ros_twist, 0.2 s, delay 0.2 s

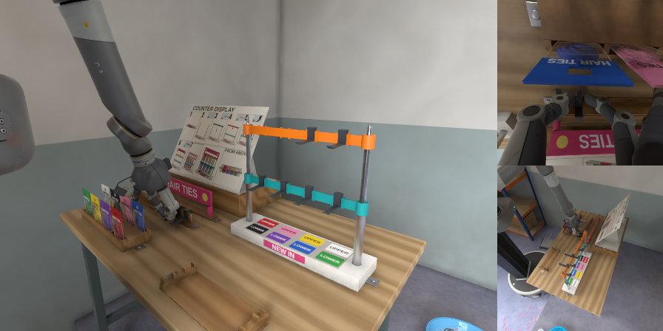R 626 96 37, 29 -8 -95, 45 89 6, 15, tips 0 -20 176, 30 124 157, 0 18 178, -30 125 157. Base. Camera -41 -343 375, 93 26 -25, 26 -96 -1

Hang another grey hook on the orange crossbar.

twist: {linear: {x: -0.004, y: 0.000, z: -0.001}, angular: {x: 0.00, y: 0.00, z: 0.00}}
gripper: {position: 0.015}
thumb: {thumb_x: 0.000, thumb_y: 0.000, thumb_z: 0.000}
index: {index_x: 0.000, index_y: 0.000, index_z: 0.000}
middle: {middle_x: 0.000, middle_y: 0.000, middle_z: 0.000}
ring: {ring_x: 0.000, ring_y: 0.000, ring_z: 0.000}
cmd_vel: {linear: {x: 0.000, y: 0.000}, angular: {z: 0.00}}
